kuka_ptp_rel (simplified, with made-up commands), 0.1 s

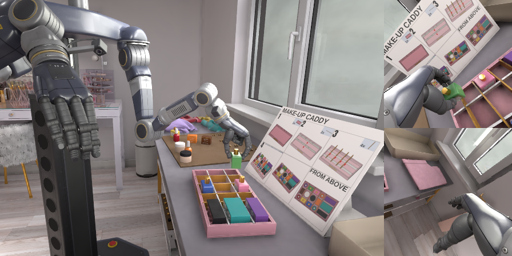R joints 81 68 -66 127 54 -100 48, 402 -332 1012, 0 0 -100, 94 -34 0, 96, tips 15 -12 123, 21 106 124, 4 106 125, -13 107 122, -28 104 102. L joints -19 24 12 95 -25 -87 28, 541 186 852, 0 1 -100, -89 -45 0, 30, tips 15 -24 124, 24 -68 125, 7 -69 126, -10 -43 56, -22 -42 51. Torso joints 559. Base. Camera 762 -610 1143, -43 87 -24, 89 45 2

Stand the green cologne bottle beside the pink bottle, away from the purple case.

L: PTP_REL {A1 -0.69, A2 0.77, A3 -0.30, A4 -1.49, A5 -0.98, A6 -0.24, A7 2.27}
L: GRIP(14.4)
